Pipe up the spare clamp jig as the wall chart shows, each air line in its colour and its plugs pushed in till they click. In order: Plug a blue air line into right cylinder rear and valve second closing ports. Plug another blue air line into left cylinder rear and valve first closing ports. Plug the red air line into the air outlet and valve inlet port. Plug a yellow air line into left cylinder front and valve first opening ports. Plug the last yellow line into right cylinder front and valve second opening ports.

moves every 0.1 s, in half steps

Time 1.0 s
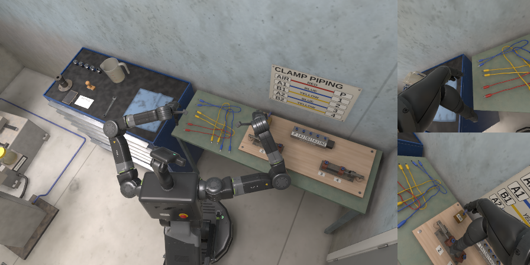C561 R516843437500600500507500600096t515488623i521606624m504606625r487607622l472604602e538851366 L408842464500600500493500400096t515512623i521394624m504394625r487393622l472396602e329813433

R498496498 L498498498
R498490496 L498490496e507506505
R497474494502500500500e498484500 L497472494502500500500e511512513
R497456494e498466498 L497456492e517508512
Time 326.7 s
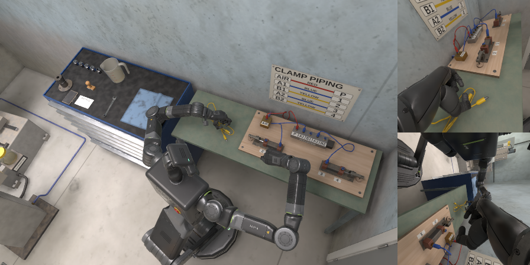C561 R532841391507579561401500511011t518528606i517566608m507544574r490540566l479539560e534824292 L471877457516596475405508470008t518469606i518437608m506457574r490460566l479461559e368860477

L480542498479486510500
L484540500485490508500
L490532501492494503500
L494522501496498500500
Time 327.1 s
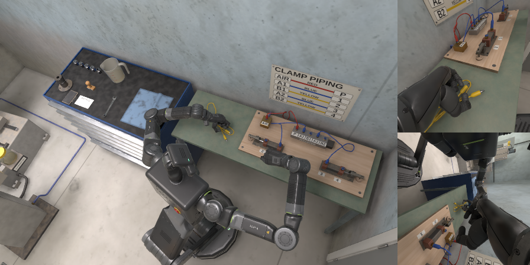C561 R532841391507579561401500511011t518528606i517566608m507544574r490540566l479539560e534824292 L468885456514593467407500463008t518469606i518437608m506457574r490460566l479461559e364863475

L496512500e494498501
Re498492500
hold
R498496500500500500500
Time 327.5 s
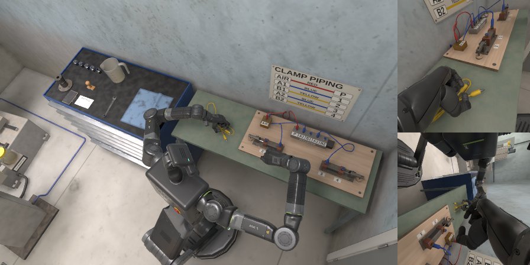C561 R532840391507579561401500511011t518528606i517566608m507544574r490540566l479539560e534823292 L468886457514593466407500463008t518469606i518437608m506457574r490460566l479461559e363863475

hold
hold
hold
L500498500
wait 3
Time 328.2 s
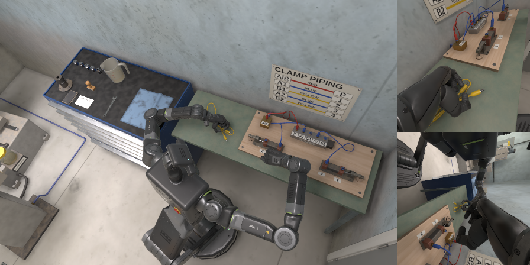C561 R532841391507579561401500511011t518528606i517566608m507544574r490540566l479539560e534823292 L468886457513593466407500464008t518469606i518437608m506457574r490460566l479461559e364863475

Le500488504
Le495468511
R498498498 Le493454513
L498498500e493448513
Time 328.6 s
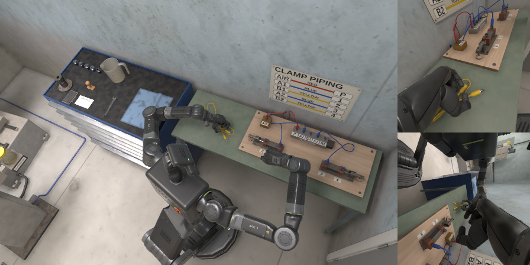C561 R532841391507579561401500511011t518528606i517566608m507544574r490540566l479539560e534823292 L468887456513593466407500464008t518469606i518437608m506457574r490460566l479461559e363857477

L498498500500500500500e495446513
Le497448510
Le497450508
Le499452506
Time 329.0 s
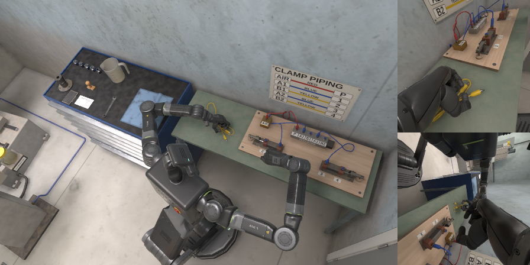C561 R532841391507579561401500511011t518528606i517566608m507544574r490540566l479539560e534823292 L468887457513593467407500464008t518469606i518437608m506457574r490460566l479461559e362846479

Le501450506
Le502452504
L498498500e502464502
Le502484500
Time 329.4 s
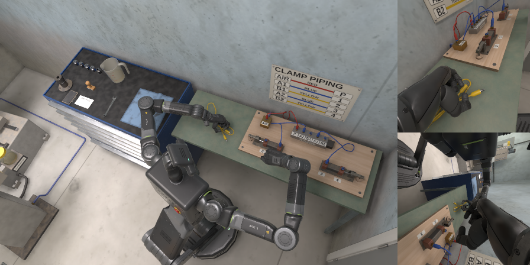C561 R532840391507579561401500511011t518528606i517566608m507544574r490540566l479539560e534823292 L468886457513593466407500464008t518469606i518437608m506457574r490460566l479461559e362837480

hold
hold
L498500498
L501504488
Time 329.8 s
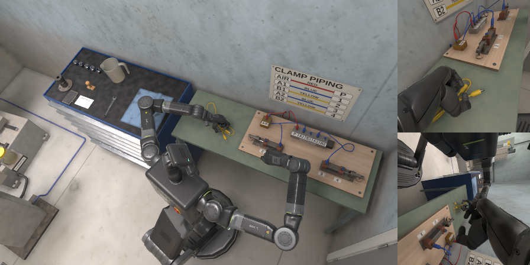C561 R532841391507579561401500511011t518528606i517566608m507544574r490540566l479539560e534823292 L468887456513593466407500464008t518469606i518437608m506457574r490460566l479461559e362837480

L506512475
L510524461
L513532450500498500500
L513534450
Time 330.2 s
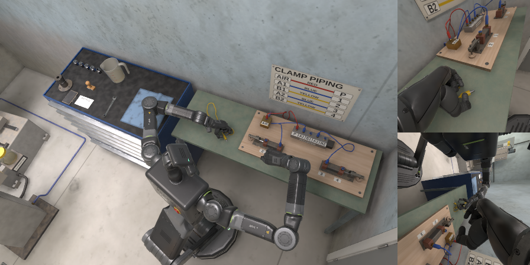C561 R532841391507579561401500511011t518528606i517566608m507544574r490540566l479539560e534823292 L471891449513593467407500463008t518469606i518437608m506457574r490460566l479461559e366840481

L512532457
L505526473
L501522488e512508501
L498518496
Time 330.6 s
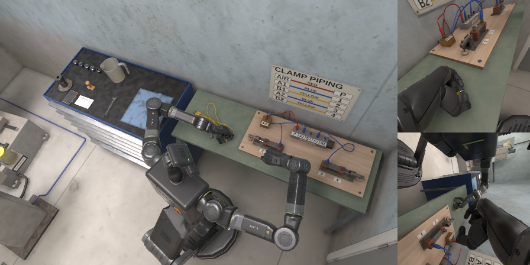C561 R532841391507579561401500511011t518528606i517566608m507544574r490540566l479539560e534823292 L473899443513593467407500463008t518469606i518437608m506457574r490460566l479461559e371844481

L498510500
L498504500
hold
hold
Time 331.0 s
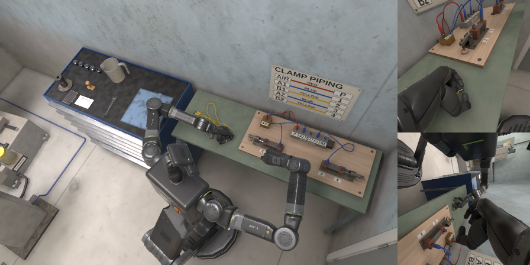C561 R532841391507579561401500511011t518528606i517566608m507544574r490540566l479539560e534823292 L473900443513593467407500463008t518469606i518437608m506457574r490460566l479461559e371844481

hold
Lt500496500i501505500
hold
Li501505500
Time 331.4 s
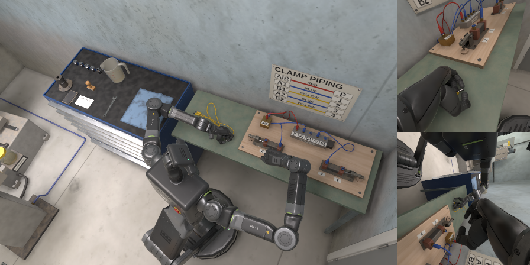C561 R532841391507579561401500511011t518528606i517566608m507544574r490540566l479539560e534823292 L473900443513593467407500463003t518466607i519441608m506457574r490460566l479461559e371844481

Lt500498500i500505500
Lt500498500i500505500
Lt500498500i500505500
Lt500498500i501505500
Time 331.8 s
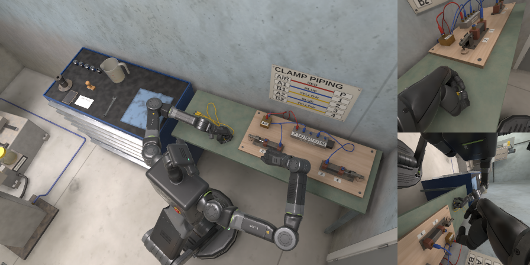C561 R532841391507579561401500511011t518528606i517566608m507544574r490540566l479539560e534823292 L473900443513593467407500463000t518464607i519445608m506457574r490460566l479461559e371844481

Lt500497500
Lt500501499i500501499
Lt501494496i501506495m500500499r500500499l500500499
Lt502487491i503513490m501500497r500500497l501500497
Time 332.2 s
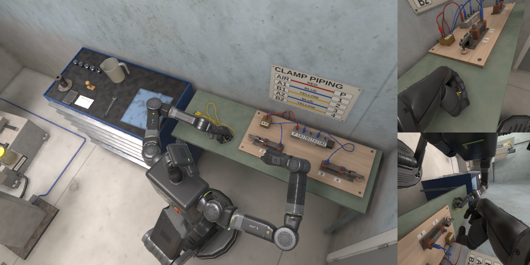C561 R532841391507579561401500511011t518528606i517566608m507544574r490540566l479539560e534823292 L473900443513593467407500463000t518463605i519447607m506457573r490460565l478461559e371844481

Lt503481488i504517487
Lt502484491i504515489m500500497r500500497
Lt501489494i503512492m500500497r500500497l501499497
Lt501493497i502507496m500500497
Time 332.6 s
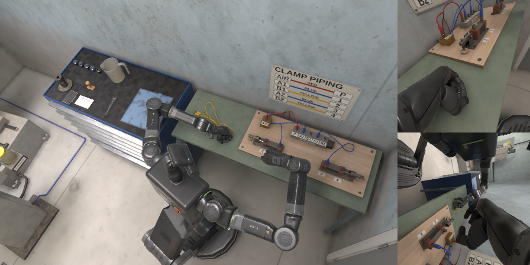C561 R532841391507579561401500511011t518528606i517566608m507544574r490540566l479539560e534823292 L473900443513593467407500463000t518459604i520451606m506457570r490460562l479461556e371844481

Lt501490495i502510494m500500497r500500497
Lt502488494i503512493m500500497r500499497l500500498
L496494498t502485491i503513490m500500497l500500498
L487492495t503483489i504515488m500500497r500499498
L477492492t503481487i504517486m500500497r500499498l500499499
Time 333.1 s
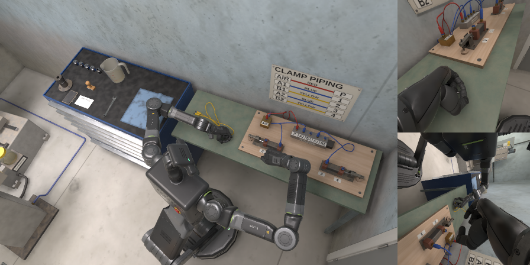C561 R532841391507579561401500511011t518528606i517566608m507544574r490540566l479539560e534823292 L472899443513593467407500463000t518459605i519451607m507457565r490459558l479460552e370844481

L467496489t503482488i504516487m500500497r500499498l500499498
L465498487t502487491i503512490m500500497r500499497
L469500489t501492494i502507494m500499497l500499498
L479502492t500497497i501503497m500499497r499499498l500499498
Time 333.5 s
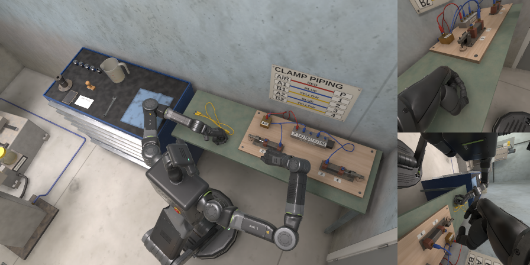C561 R532841391507579561401500511011t518528606i517566608m507544574r490540566l479539560e534823292 L466899440514593467407500463000t518459605i519450607m507457562r490458556l479459551e365844480

L490504497t500502500i500498500r499499498
L496502498t500502500m500499502r499499501l500500501
Li500499500m500500505r500500503l501501503
Lm500500506r500501504l501501504
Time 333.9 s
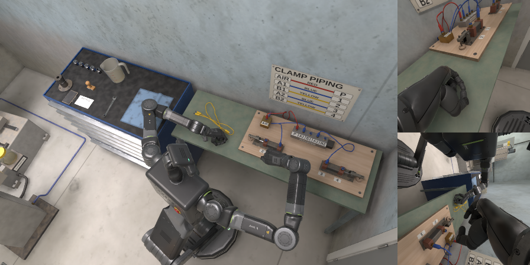C561 R532841391507579561401500511011t518528606i517566608m507544574r490540566l479539560e534823292 L464899440514593467407500463000t517461605i519448607m507455562r490457556l478459550e364845480

Lt502492496i502507495m500501505r500501504l501501504
Lt501494497i501505496r500500502
Lt500501500i499498499m500501504r500500502l501501504
Lt500510503i496489502m499500506r500500502l500501504
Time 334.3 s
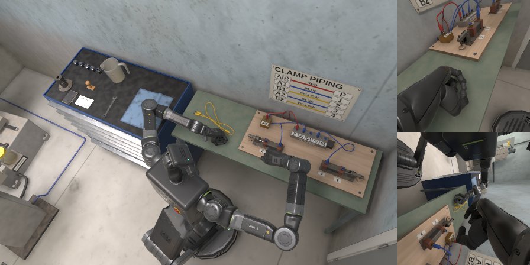C561 R532841391507579561401500511011t518528606i517566608m507544574r490540566l479539560e534823292 L464899440513593467407500463000t517460604i521449606m507456568r490458560l479460555e364845480

Lt500513503i498485503m499500506r500503504l500500503
Lt500510502i498488502m500500505r500502504l500500502
Lt500504500i498495500l500500502
Lm500500501r500500502
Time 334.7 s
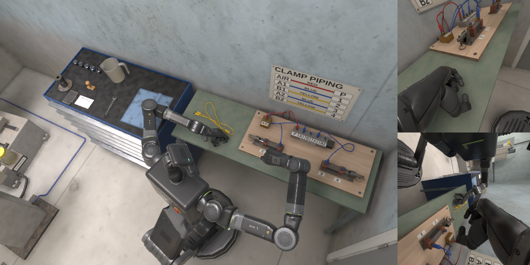C561 R532841391507579561401500511011t518528606i517566608m507544574r490540566l479539560e534823292 L464899440513593467407500463011t517471606i519435608m506457574r490461564l478460558e364845480

Lt500499500r500500502
L498494500i500501500
L498486500t500499500r500499501
L496476502t500499500
